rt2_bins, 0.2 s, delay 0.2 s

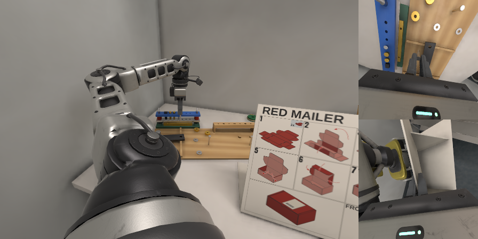R 241 -111 174, -46 35 -82, 87 0 -49, 3. L 230 630 136, 0 -1 -100, -29 -96 1, 10. Base. Head 74 29. Camera 66 87 405, 25 84 -48, 96 -28 0

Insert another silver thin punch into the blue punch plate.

0 128 128 128 128 128 128 255 138 152 131 128 127 130 255 128 128 128 128 128
